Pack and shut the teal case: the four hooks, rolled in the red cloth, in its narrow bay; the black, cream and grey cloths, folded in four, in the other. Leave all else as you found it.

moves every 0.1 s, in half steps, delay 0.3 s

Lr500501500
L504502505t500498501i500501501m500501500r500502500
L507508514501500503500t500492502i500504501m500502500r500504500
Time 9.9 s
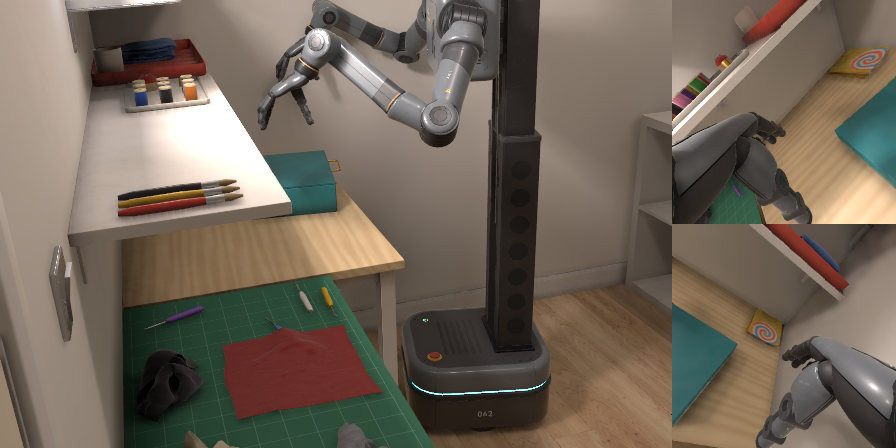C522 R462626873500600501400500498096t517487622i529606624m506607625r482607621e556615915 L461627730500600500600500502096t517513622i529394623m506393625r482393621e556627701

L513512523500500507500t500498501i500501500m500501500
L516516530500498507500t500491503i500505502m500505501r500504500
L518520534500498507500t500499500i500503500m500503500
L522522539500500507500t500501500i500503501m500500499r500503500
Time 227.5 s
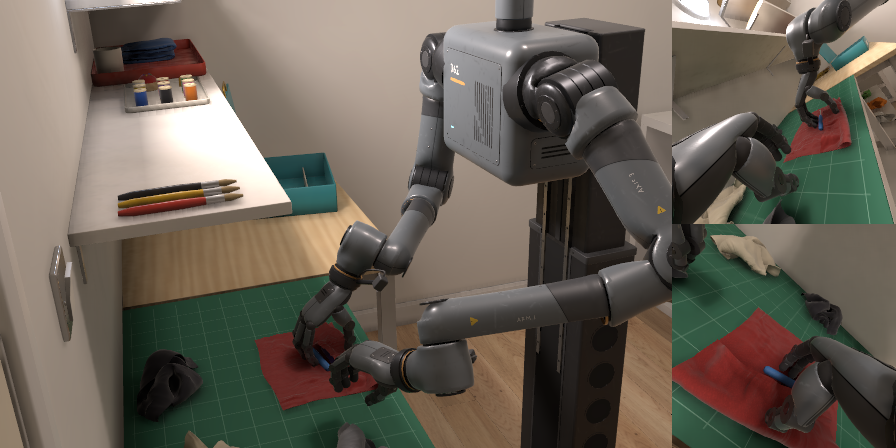C522 R485697565509600503406509467056t516511623i527584625m506584625r484584621e546647652 L500687515465588532565547440030t517476624i526430625m506430624r485430621e612623487

R513506506
R511506505i500499500m500499500r500499500
R509506504t501503500
R508506503499498502500
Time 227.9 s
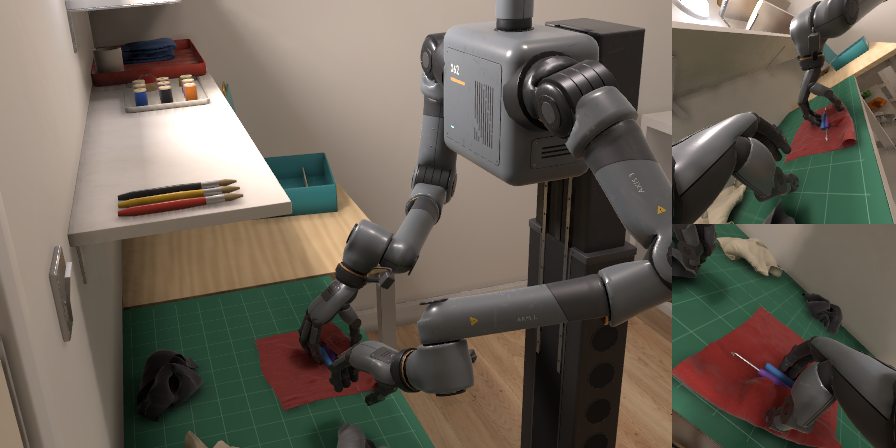C522 R488697565509600502406509466057t516510623i527583625m506584625r484584621e548647654 L500687515465588532565547440030t517476624i526430625m506430624r485430621e612623487

hold
Rt502503500
Rt502503500
hold
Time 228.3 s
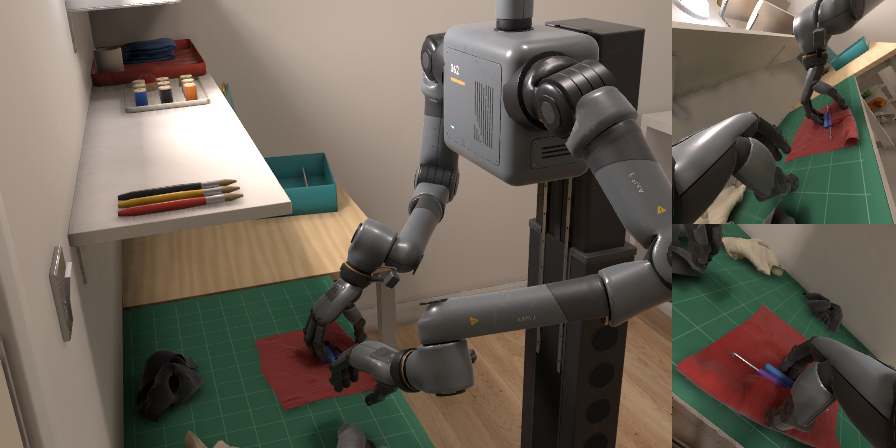C522 R490697566508600502407509466057t516509624i527583625m506583625r484583621e549647655 L500687515465588532565547440030t517476624i526430625m506430624r485430621e612623487

R499502502t502503500
R499496502 L500498500
R500488500t501503500 L500496500
R498478499t500501500 L500496500
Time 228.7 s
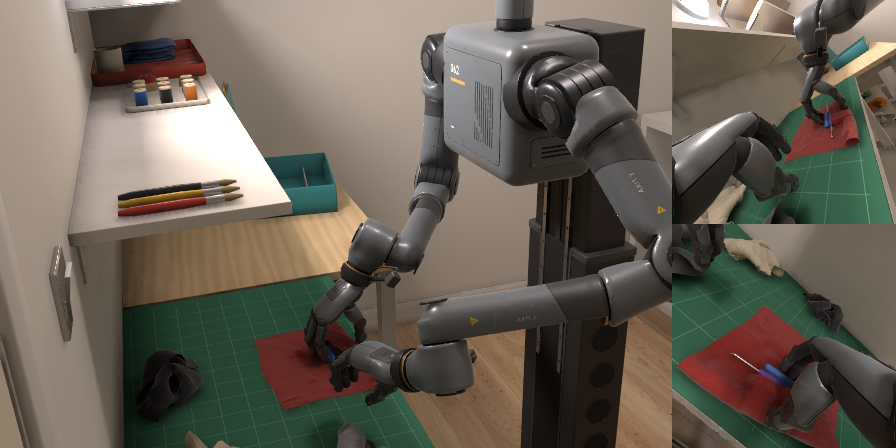C522 R490697566508600502407508465056t517510623i527583625m506583625r484583621e549647655 L500687515465588532565547440030t517476624i526430625m506430624r485430621e612623487

R498476499t499499500 L500496500
R500480500t499498500 L500496500
R500486500m500499500r500499500 Lt500501500m500499500r500499499
R497494501500498500500t499499500 L498500503
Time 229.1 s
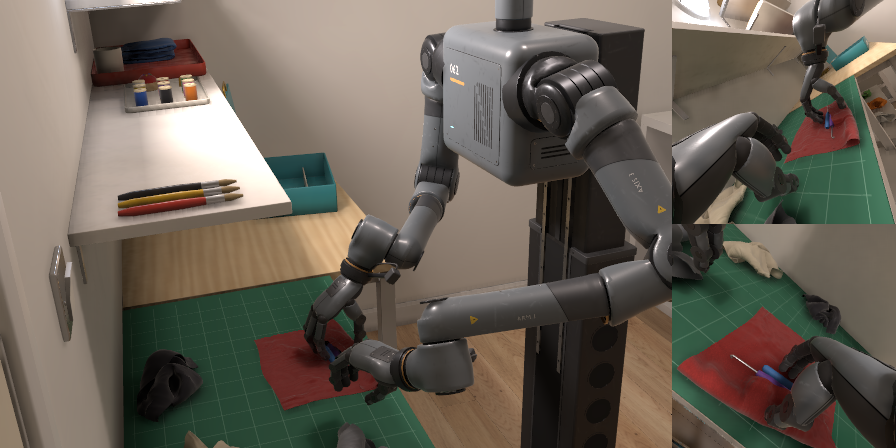C522 R490695566508600502407508465053t518513624i527583625m506583625r484583621e549647656 L500687514465588532565547440030t517476624i526430625m506430624r485430621e613623486

R494498501500496500500t499500500i500499500 L494500506499500497500i500499500
R489500505500492500500 L490500508498500496500t500501500r500499500
R484500506500488500500t500501500r500499500e480496515 L486502507495500497500m500499500
R481502507499486502500e475494519 L483506511496502495500
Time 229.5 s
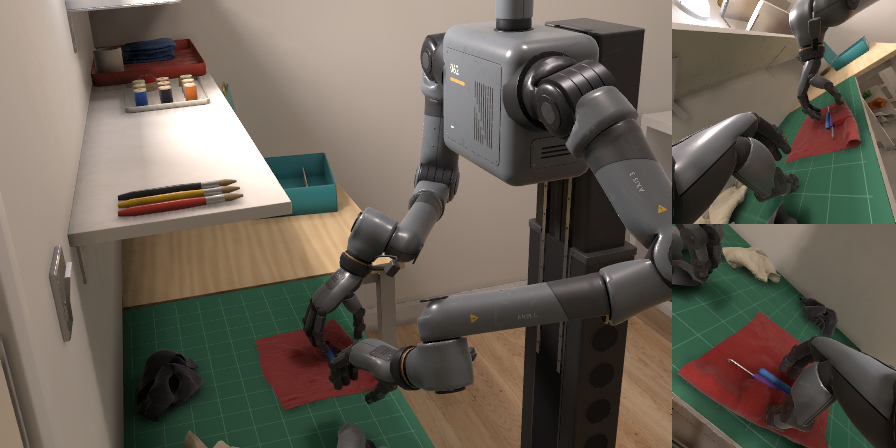C522 R490692566508600502407508465055t517511624i527583625m506582625r484583621e549647656 L500686515465588532565547440031t517477624i526430625m506429625r485430621e613623486

R477502509497484501500i500499500r500499500 L479504513494502494500t500501500i500499500m500499500r500499500
R473500511497480501500t500505500i500497500m500498500r500499500 L477506516493500493500
R471500512497478501500t500501500i500499500m500499500r500499500 L473506518493500493500t500502500i500499500m500499500r500498500
R468500512496478502500t500505500i500497500m500498500r500499500 L471506519491500492500
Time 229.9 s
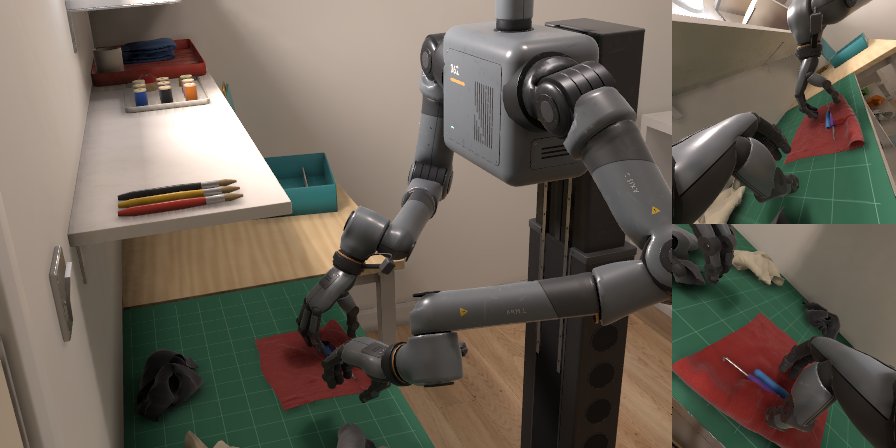C522 R487692567507600503410507457054t517512624i527582625m506582625r484582621e545646658 L497687516468590530566544439032t517477624i526429625m506429625r485429621e609623484

R467502514496476502500t500499500i500499500r500499500 L469506520491500492500i500499500m500499500
R466502515497474501500r500499500 L467506521491502492500
R463500516497472501500t500499500m500499500r500498500 L466508523491502492500t500501500i500499500m500499500r500499500
R461502515496472502500m500499500 L466508523491500492500
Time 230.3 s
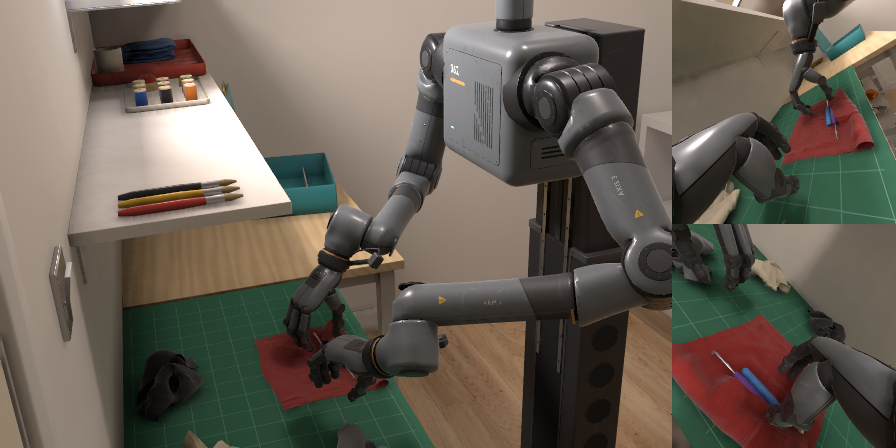C522 R480692570505600502418505443049t517515624i527580625m506581625r484581621e539643664 L491688520474593524568536436035t516479624i526428625m506428625r485427621e602623482

R461502515496472502500t500501500i500499500 L466508523489500491500i500499500m500499500
R463500516496472502500t500505500i500497500m500498500 L466508523489502491500
R463500516496472502500t500501500i500499500m500499500r500499500 L467508521491502492500t500501500i500499500m500499500r500499500
R463500516497474501500 L467508521491500492500
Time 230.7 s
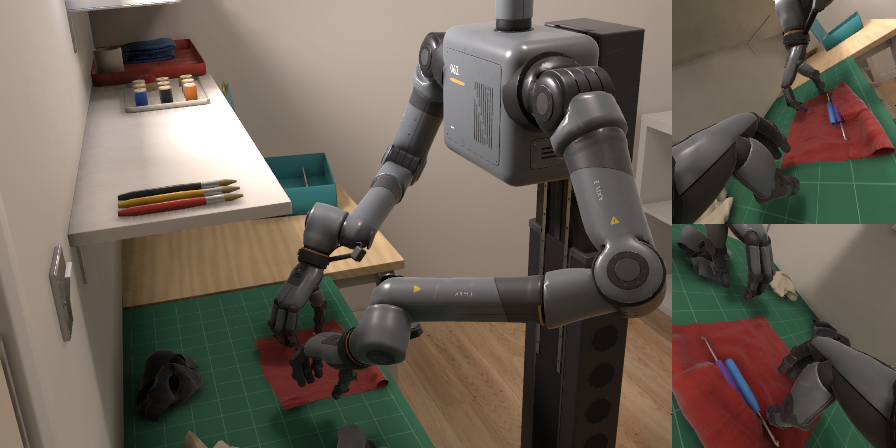C522 R472692573503600501432503427049t517514624i526579625m506579625r485579621e531639669 L484690525481596519570527434037t516480623i526427625m506427625r485426621e593626483

R464500514497474501500t500499500i500500501m500499500r500499500 L467508521491500492500t500502500i500499500m500499500r500499500
R467500514496476502500i500499500e455464513 L469508520491500492500
R469500513496478502500t500501500i500499500r500499500 L471506519491502492500i500499500m500499500r500499500
R471500512497478501500m500499500 L474506517493502493500
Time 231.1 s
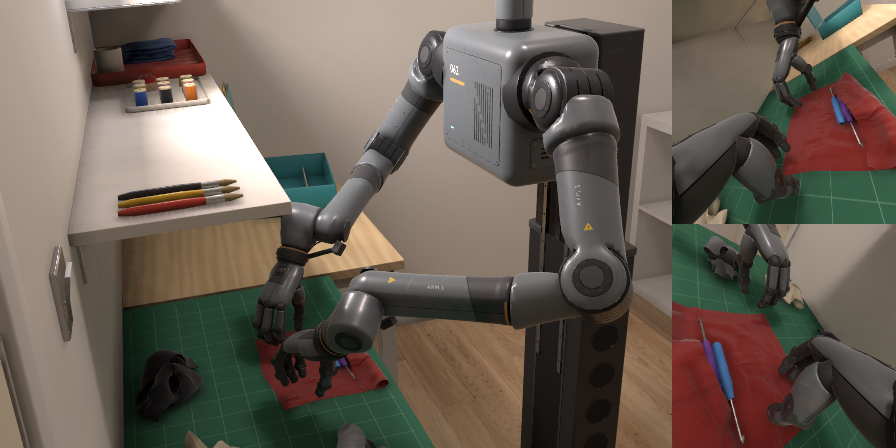C522 R464692576501600499449500414045t517516624i526577625m506578625r485578621e521632674 L476692529488599512571517431038t516480623i526426625m506426625r485426621e582629486

R474500509499480502500i500499500r500498500 L477506516494500494500i500499500m500499500r500499500
R479500510499484502500i500499500r500499500 L479506513493500496500
R484500506498488499500t500501500m500499500 L484504509495500497500
R491500503498494499500 L494502506
